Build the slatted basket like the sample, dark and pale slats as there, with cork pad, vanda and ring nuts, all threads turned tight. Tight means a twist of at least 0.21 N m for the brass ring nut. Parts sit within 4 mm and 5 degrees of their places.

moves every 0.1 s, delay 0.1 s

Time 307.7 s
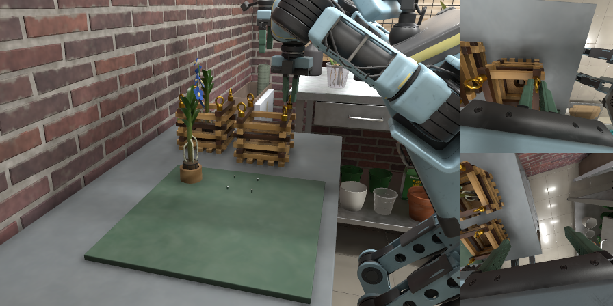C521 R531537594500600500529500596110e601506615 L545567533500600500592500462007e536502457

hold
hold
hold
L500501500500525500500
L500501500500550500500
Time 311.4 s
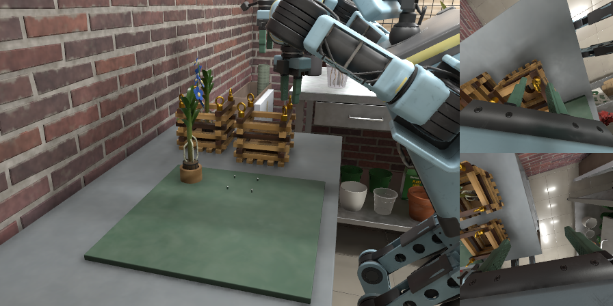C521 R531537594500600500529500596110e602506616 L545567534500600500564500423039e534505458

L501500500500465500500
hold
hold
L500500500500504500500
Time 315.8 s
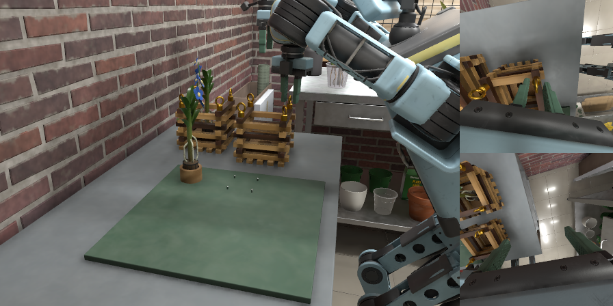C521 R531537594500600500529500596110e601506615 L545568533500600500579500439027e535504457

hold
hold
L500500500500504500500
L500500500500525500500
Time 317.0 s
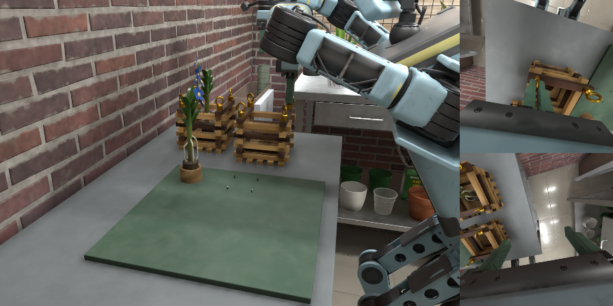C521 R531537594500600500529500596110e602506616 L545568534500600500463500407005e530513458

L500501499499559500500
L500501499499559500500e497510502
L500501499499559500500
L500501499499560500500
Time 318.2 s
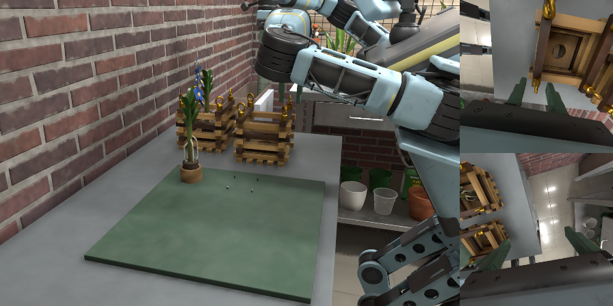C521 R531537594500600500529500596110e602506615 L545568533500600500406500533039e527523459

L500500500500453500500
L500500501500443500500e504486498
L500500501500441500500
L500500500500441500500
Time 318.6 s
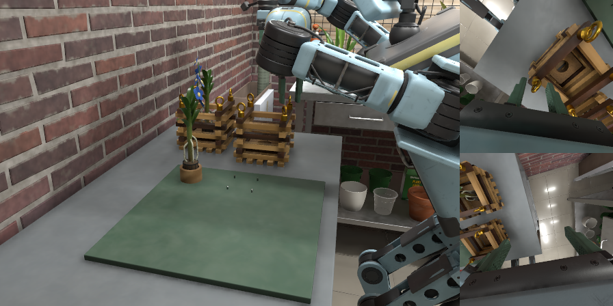C521 R531537594500600500529500596110e602506615 L545568534500600500406500465039e528520459

L500500500500441500500
L500499500500440501500
L500500500500440501500
L501500500501441500500
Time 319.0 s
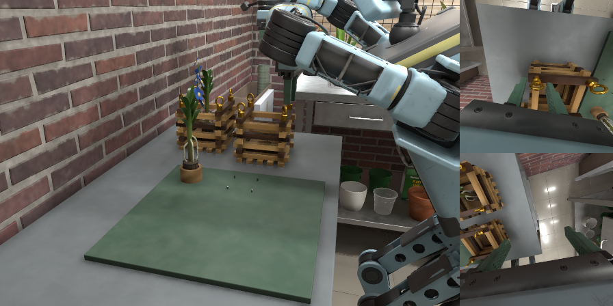C521 R531537594500600500529500596110e602506616 L545568534500600499469499405039e530515458

L500500500501441500500e508482498
L500500500500441500500
L500499500500440500487
L500500500500440500500
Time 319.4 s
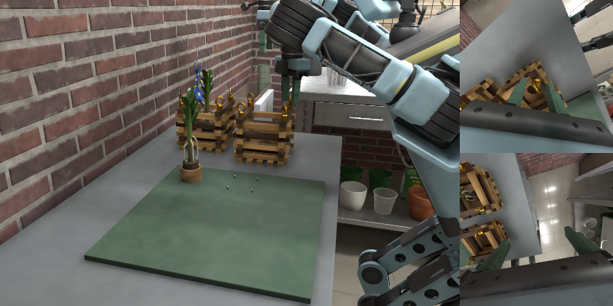C521 R531537594500600500529500596110e602506616 L545568534500600500554500416038e533507458

L500500500500445500469
L500500500500466500500
hold
L500500500500498500500
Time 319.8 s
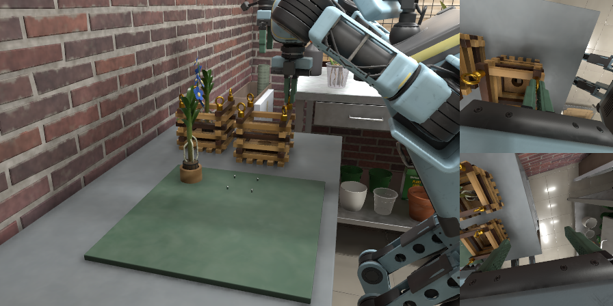C521 R531537594500600500529500596110e602506615 L545568533500600500594500466006e536502458

hold
hold
L500500500500525500500
L500501500500550500500
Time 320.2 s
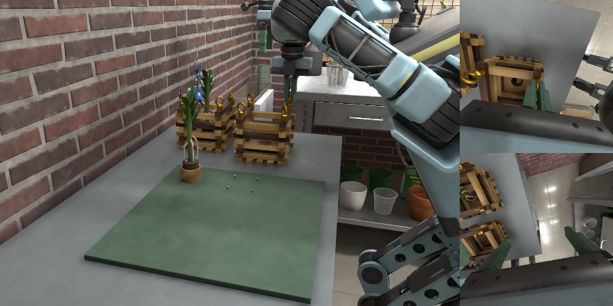C521 R531537594500600500529500596110e602506615 L545568533500600500594500466005e536502458

L500501500500559500500
L500501500500559500500
L500501500500560500500
L500501500499560500500
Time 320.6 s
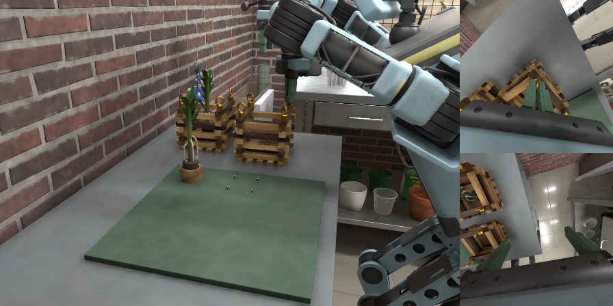C521 R531537594500600500529500596110e602506616 L545568534500600500530500405005e532509457

L500501500499560500500
L500501500500559500500e495512501
L500501500500559499500
L500501500499559500500
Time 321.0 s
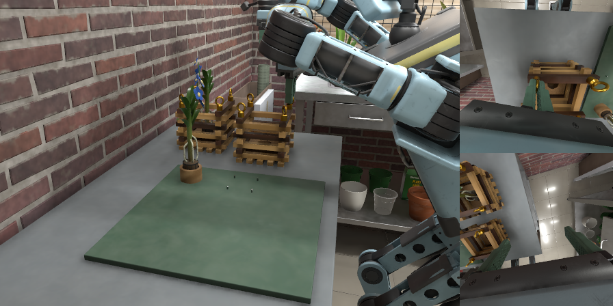C521 R531537594500600500529500596110e602506615 L545568534500600500444500417005e529515458

L500501500499560500500
L500501500499560499500
L500501500499560499500
L500500500499555500534
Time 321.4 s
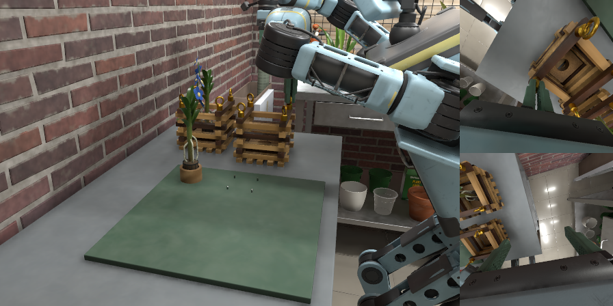C521 R531537594500600500529500596110e602506616 L545568534500600500400500493005e527521459

L500500500499534500500e500502501
L500500500500513500500
L500500500500502500500
hold
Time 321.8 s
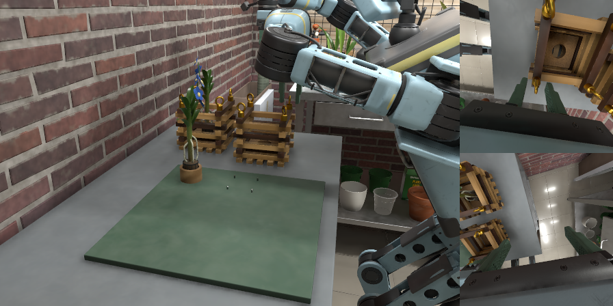C521 R531537594500600500529500596110e601506615 L545568534500600500406500535040e527523459

hold
L500500500500496500500
L500500500500475500500
L500500500500453500500
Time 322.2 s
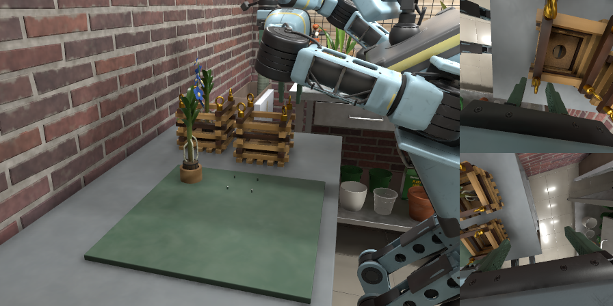C521 R531537594500600500529500596110e601506615 L545568534500600500404500528039e527523459

L500500500500442500500
L500500500500440500500
L500500500500441500500
L500500499500441500500
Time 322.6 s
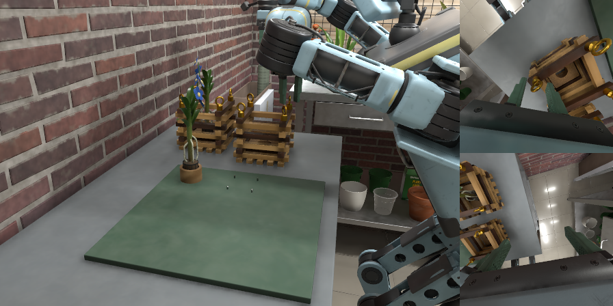C521 R531537594500600500529500596110e601506615 L545568534500600500416500446039e528519459

L500500500500440501500e506484499
L500500500500440501500
L500499500500440500500
L500500500501441500500
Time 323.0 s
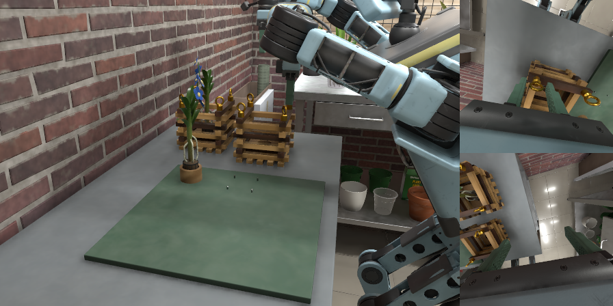C521 R531537594500600500529500596110e601506615 L545568534500600500490500400039e530513458

L500500500501441500500
L500500500500441500487
L500500500500440500500e511481501
L501500500500444500464
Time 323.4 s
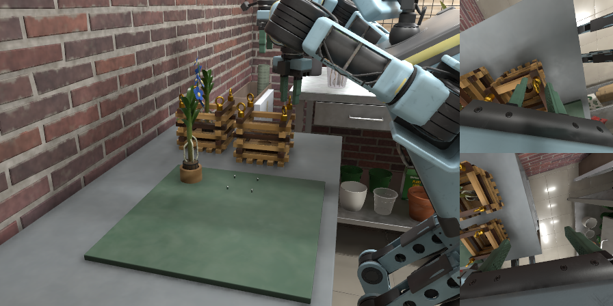C521 R531537594500600500529500596110e601506615 L545568533500600500572500430029e533507457

L500499500500466500500
L500500500500488500500
hold
L500500500500504500500
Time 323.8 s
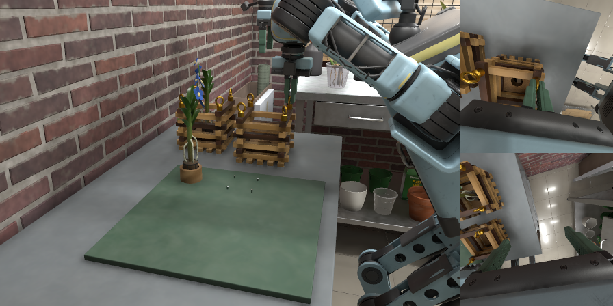C521 R531537594500600500529500596110e602506615 L545568533500600500594500466006e536502457

L500501500500524500500
L500501500500545500500
L500501500500555500500
L500501500500556500500
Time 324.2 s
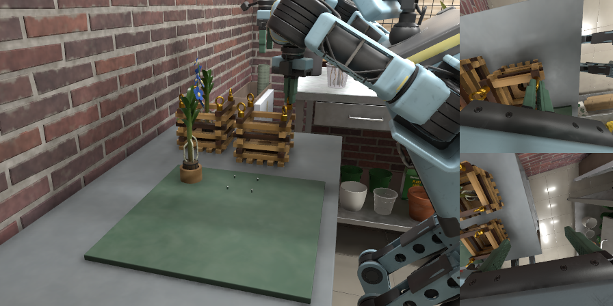C521 R531537594500600500529500596110e602506616 L545568533500600500570500428005e534505457

L500502500499556500500
L500502500499557500500
L500503500500557500500
L500504500500557500500
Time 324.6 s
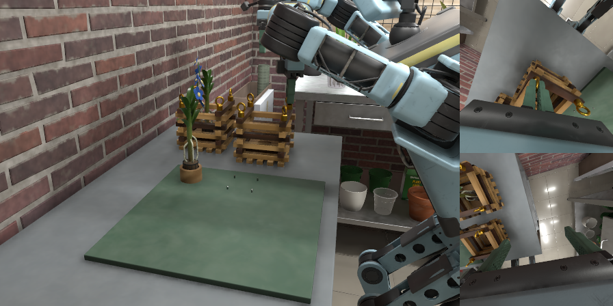C521 R531537594500600500529500596110e602506615 L545568533500600500493500400005e531512458

L500506500500557500500e495513501
L500508500499557500500
L500510500499557500500
L500511500499557500500
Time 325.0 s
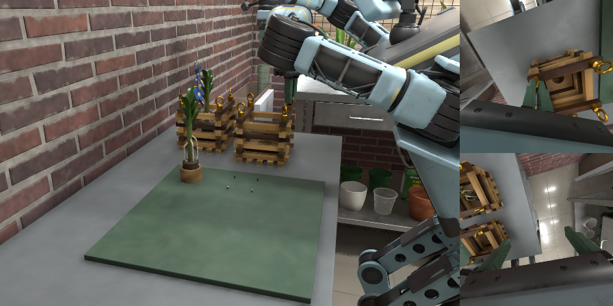C521 R532537594500600500529500596110e601506616 L545568534499600500421500439005e529517458

L499511500499557499500
L499512500499557499500
L499512500499557500500
L499512500499557500500e497513502
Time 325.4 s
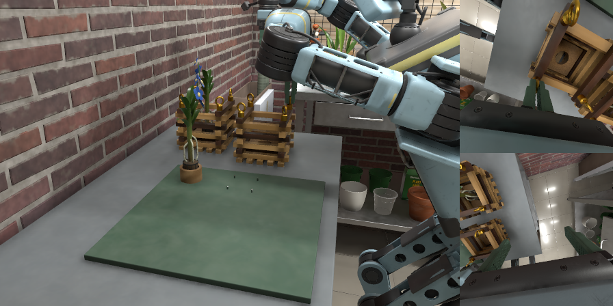C521 R532537594500600500529500596110e601506615 L545568534500600501402500519006e527523459

L499511500499557500500e497511500
L499511500499553500500
L499511500499534500500
L499511500499513500500
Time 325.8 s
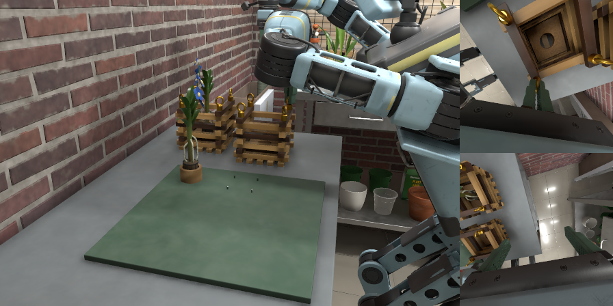C521 R532537594500600500529500596110e602506616 L545568534500600500443499582006e526526460

hold
hold
L499511500499498500500
L499510500499496500500
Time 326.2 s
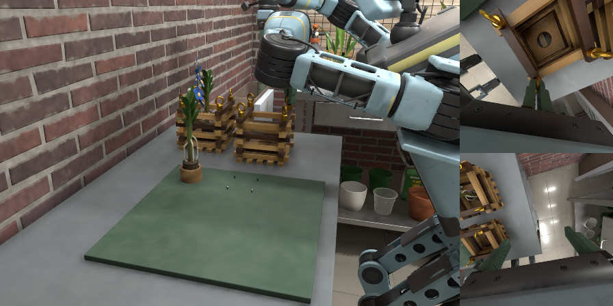C521 R532537594500600500529500596110e602506616 L545568534500600500447500585006e526526460

L499506500500496500500
L499503500500498500521
L499502500
L500501500
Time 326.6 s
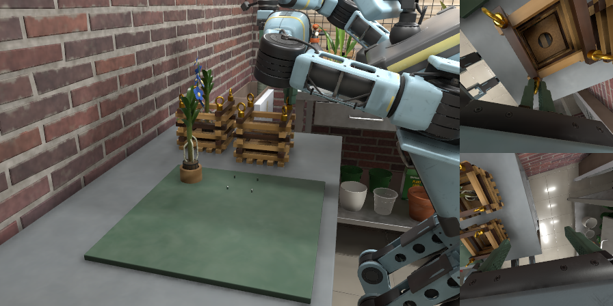C521 R531537594500600500529500596110e602506616 L545569534500600500444500583018e526526460

L501500500500499500500
L500498500
L500491500
L498481499500499500510
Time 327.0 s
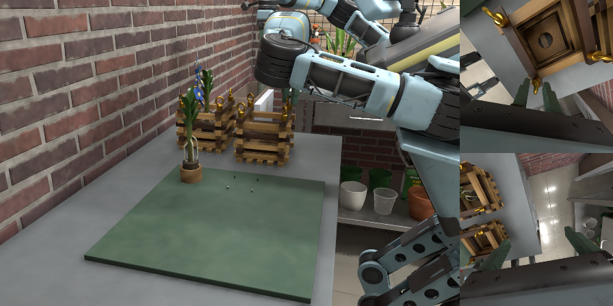C521 R531537594500600500529500596110e602506616 L545568533500600500443500582027e526526460

L491472497503492504500
L483466494506484509507
L474469490509476513500
L470476488512473514500
